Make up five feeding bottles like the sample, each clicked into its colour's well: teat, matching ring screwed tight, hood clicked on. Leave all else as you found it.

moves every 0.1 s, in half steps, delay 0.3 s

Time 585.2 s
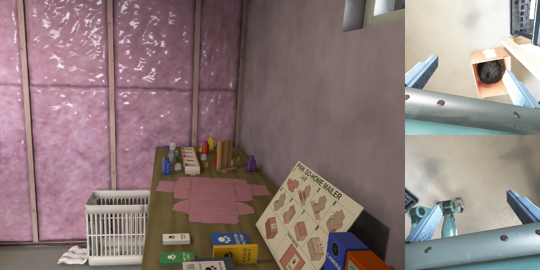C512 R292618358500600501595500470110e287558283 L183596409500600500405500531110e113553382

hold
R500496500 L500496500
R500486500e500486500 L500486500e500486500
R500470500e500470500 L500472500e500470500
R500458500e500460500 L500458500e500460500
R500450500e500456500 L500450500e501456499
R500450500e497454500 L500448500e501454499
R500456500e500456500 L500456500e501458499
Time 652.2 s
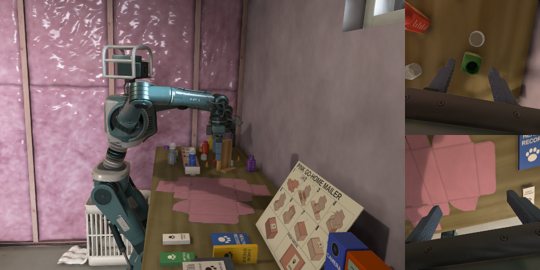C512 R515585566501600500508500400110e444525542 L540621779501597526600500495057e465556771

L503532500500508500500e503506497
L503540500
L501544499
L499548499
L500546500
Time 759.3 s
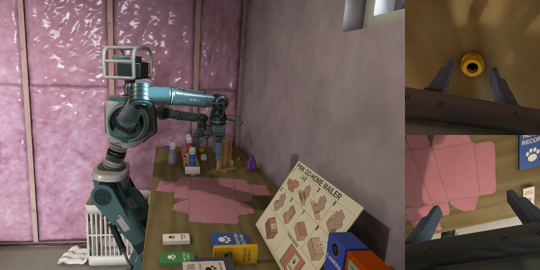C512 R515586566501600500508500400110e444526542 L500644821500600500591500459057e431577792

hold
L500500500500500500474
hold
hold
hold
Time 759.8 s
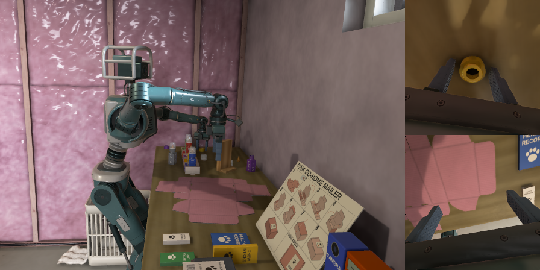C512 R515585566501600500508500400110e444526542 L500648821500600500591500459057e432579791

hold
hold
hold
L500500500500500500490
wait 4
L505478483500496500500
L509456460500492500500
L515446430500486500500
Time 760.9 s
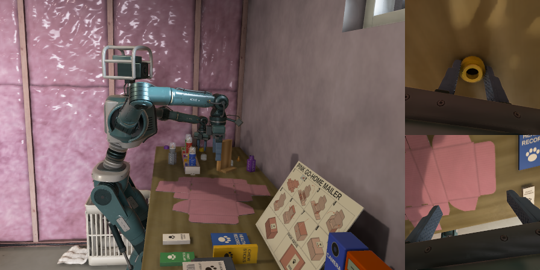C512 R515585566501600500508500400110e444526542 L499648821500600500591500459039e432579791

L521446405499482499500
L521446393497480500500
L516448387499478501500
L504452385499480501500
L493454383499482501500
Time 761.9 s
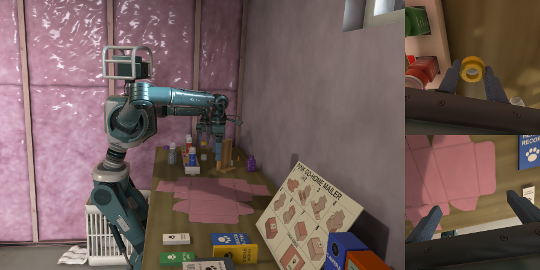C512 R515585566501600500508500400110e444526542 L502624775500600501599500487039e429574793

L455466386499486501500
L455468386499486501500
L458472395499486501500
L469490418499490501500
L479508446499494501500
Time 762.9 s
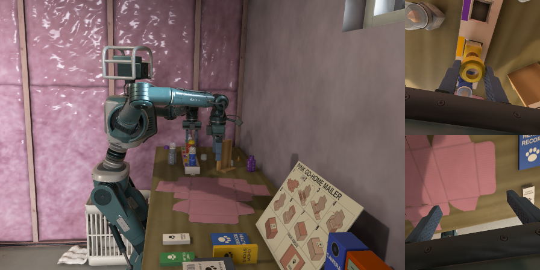C512 R515585566501600500508500400110e444526543 L483612724500600500600500510039e444576786

L501522499500484500500
L500534500500480500500
L500542500500480500500
L501536501500482500500
L501524501500484497500
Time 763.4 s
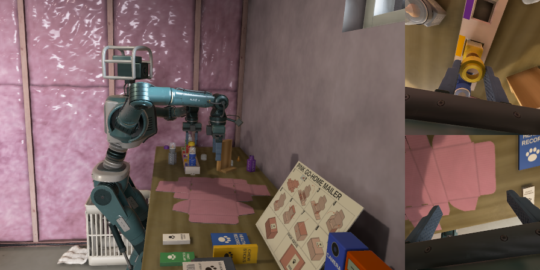C512 R515586566501600500508500400110e444526542 L483615724500600500598500518039e444577786

L500514500500490497500
L500512500500496500500
L500510500
L500506500
L500504500
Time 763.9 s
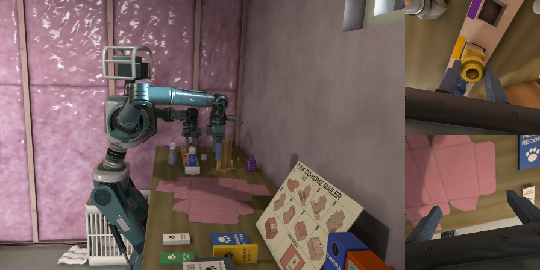C512 R515585566501600500508500400110e444526542 L483622724501600499595500531039e442580786

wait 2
L500506500500548500500
L500506500500594500500
L500506500500610500500
L500506500500612500500e500490503
L500506500500612500500
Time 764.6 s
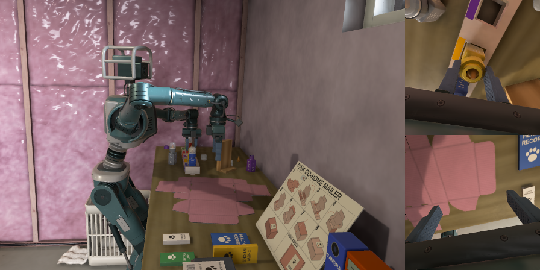C512 R515586566501600500508500400110e444526542 L483623724500600500598500517039e442580786

L500506500500612500500
L500506500500612500500
L500506500500612500500
L499506501500612500500
L499506501500614500500
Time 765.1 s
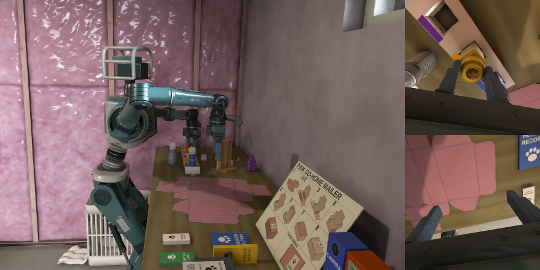C512 R515586566501600500508500400110e444526543 L483623724500600500564500424039e442579787

L499506501501614501500
L499506501500612500500e499490501
L499506501500612500500
L499506501501612501500
L499506501501612501500
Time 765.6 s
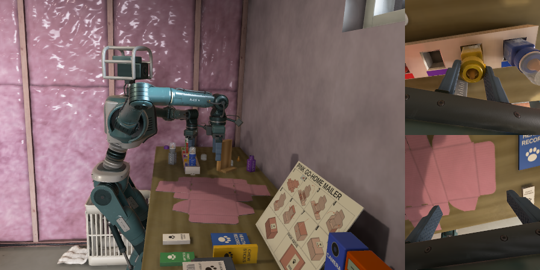C512 R515586566501600500507500400110e444526543 L483623724500600500464500407039e442578787

L500506503500612500500
L500506503500612500500
L500506503501612501500
L500504503501612501500
L500504503500612500500
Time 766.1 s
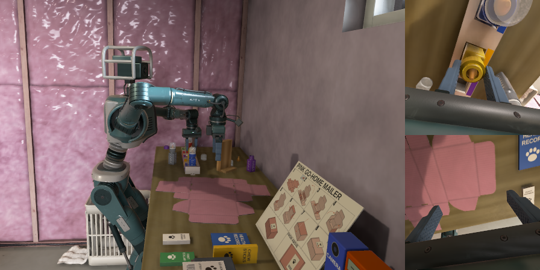C512 R515586566501600500508500400110e444526542 L483623724500600499401500485039e442576787

L500504503500612500500e499492501
L501504501501612499500
L501504501501612499500
L501504501500612500500
L501504501500612500500
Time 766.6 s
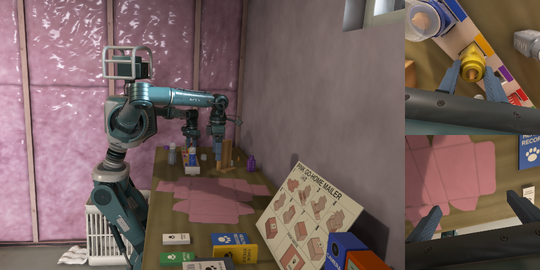C512 R515585566501600500508500400110e444526542 L483623724500600499439501579039e442575787

L501504501501612499500
L501504501501614499500
L501504501500606500500e501490501
L501504501500564500500
L500504500500522500500
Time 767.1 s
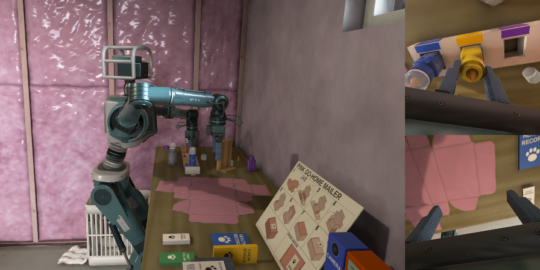C512 R515585566501600500508500400110e444526542 L483624724500600499539501592039e442575787

hold
hold
L500502500500502500511
L500502500500494500500
L501500501500454500500
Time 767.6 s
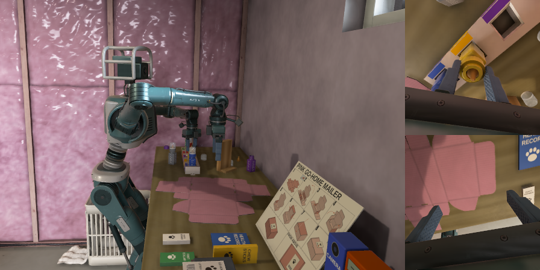C512 R515585566501600500507500400110e444526543 L483624724500600499578501562039e442573788

L500498500501412499500
L501500499501392499500
L501500499500388500500
L500500500500388500500
L499500501499390499500
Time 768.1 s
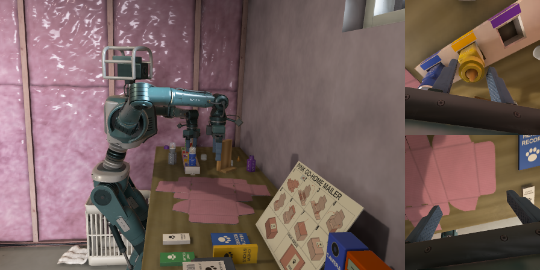C512 R515585566501600500508500400110e444526543 L483624724500600500552500585050e442574788

L500500500499390499500
L500500500500388500500
L500500500500388500500e500498500
L500500500500390500500
L500500500500390500500
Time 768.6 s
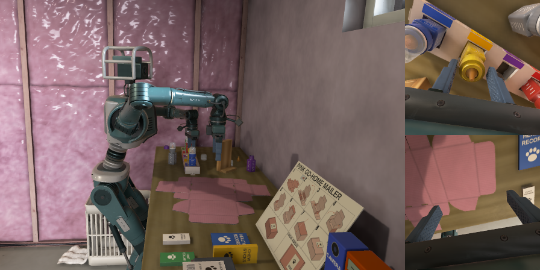C512 R515585566501600500508500400110e444526543 L483624724500600500451501587050e442576787

L500502500500388500500
L500500500500388500500
L500500500500390500500
L500500500500390500500
L500500500501388499500
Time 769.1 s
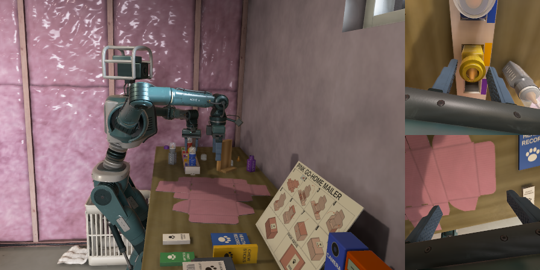C512 R515586566501600500508500400110e444526542 L483624724500600500400500499050e442576787

L500500500501388499500e499500501
L500500500499390499500
L500500500499390499500
L500500500500390500500
L500500500500388500500
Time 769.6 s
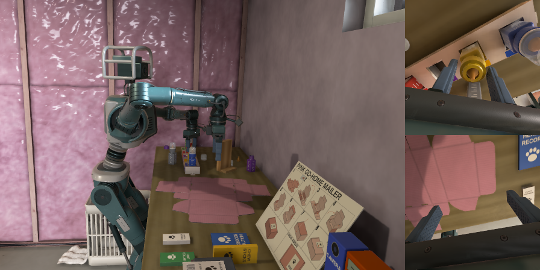C512 R515585566501600500508500400110e444526542 L483624724500600500452500412050e442578787

L500500500500388500500e501502499
L500500500500390500500
L500500500500390500500
L500500500500388500500
L500500500500388500500
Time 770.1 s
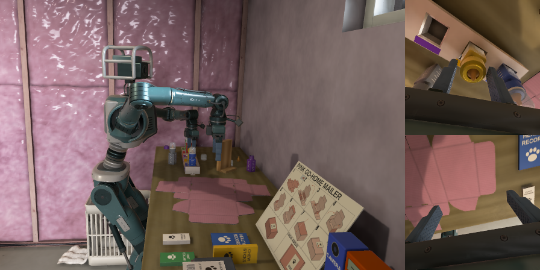C512 R515586566501600500508500400110e444526542 L483624724500600500554500416050e442579787

L500502500500390500500e500502500
L500500500500398500460
L500498500500436500460
L500500500500478500460
L501500499500496500490
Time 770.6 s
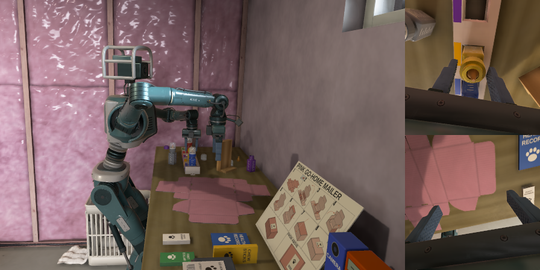C512 R515586566501600500508500400110e444526542 L483624724500600500600500506050e442580786

L500500500500500500490
L500500500500502500490
hold
L500500500500500500500
hold
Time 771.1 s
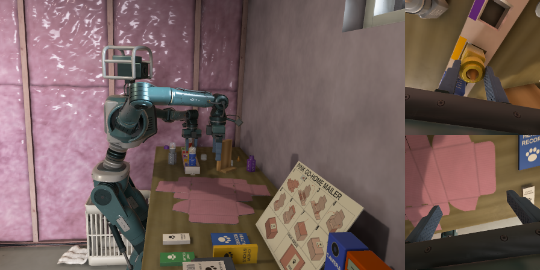C512 R515585566501600500508500400110e444526542 L483624724500600500594500534039e442581786

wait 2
L501500499500548500500
L501500499500594500500
L500500500500608500500
L500500500500610500500
L500500500500612500500
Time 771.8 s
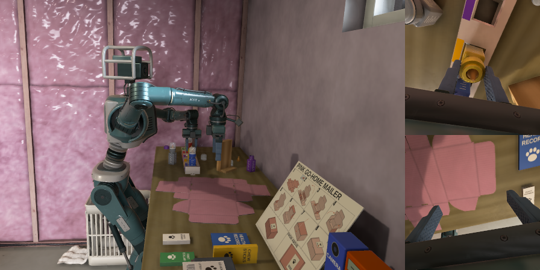C512 R515585566501600500508500400110e444526542 L483624724500600500600500509039e442580786

L499500499500612500500e500490503
L499500499500612500500
L499500499501612501500
L497500500501610501500
L499500501500610500500
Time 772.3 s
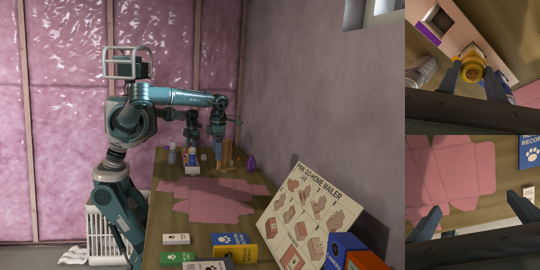C512 R515586566501600500507500400110e444526542 L483624724501600500557499418039e442579787

L499500501501612501500
L499500501501612501500
L499500501501610501500e500492503
L499500501501610501500
L499500501501612501500
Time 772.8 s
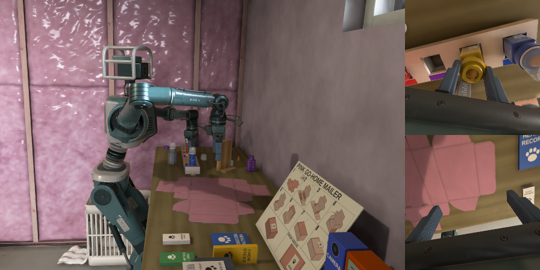C512 R515586566501600500507500400110e444526542 L483624724500600499455499411039e442578787

L500500503500612500500
L500500503500610500500
L500500503501610499500
L500500503501610499500e500488503
L500500503501610499500
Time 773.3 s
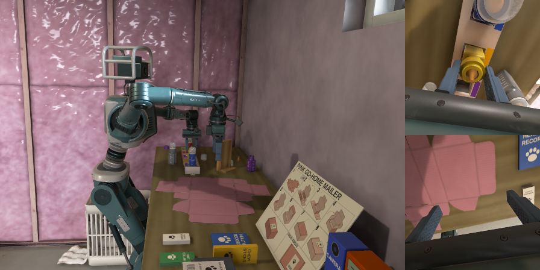C512 R515586566501600500508500400110e444526542 L483624724500600499400500495039e442577787

L500500503501612499500
L503500503501612499500
L503500503501610499500
L501500501501610499500
L501500501501612499500
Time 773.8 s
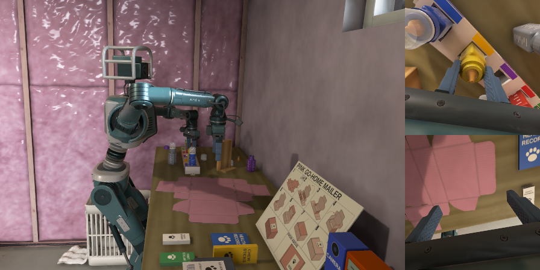C512 R515586566501600500508500400110e444526542 L483624724500600499448500585039e442575787

L501500501500612500500
L501500501500610500500
L503500500500602500500
L503500500500564500500e501492501
L501500499499522499500
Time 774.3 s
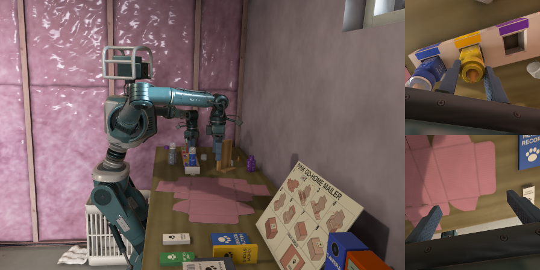C512 R515585566501600500508500400110e444526543 L483624724500600500549501587039e442575788

L501500499500504500500
hold
hold
L501500499500500500511
hold
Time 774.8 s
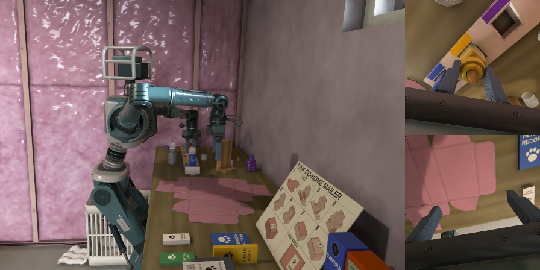C512 R515585566501600500508500400110e444526543 L483625724500600500579500562039e443574788

hold
hold
L499500501500492500500
L499500501500454500500
L500500500500414500500
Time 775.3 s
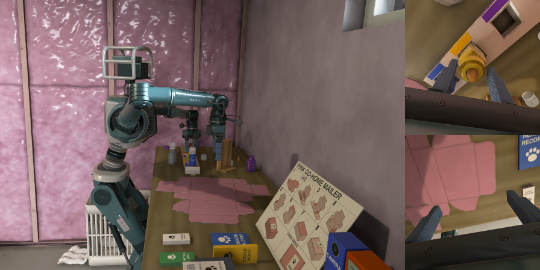C512 R515586566501600500507500400110e444526543 L483625724500600500579500562050e443574788

L500500500500398500500
L500500500500396500500
L500500500500394500500
L500500500500394500500
L500500500500394500500
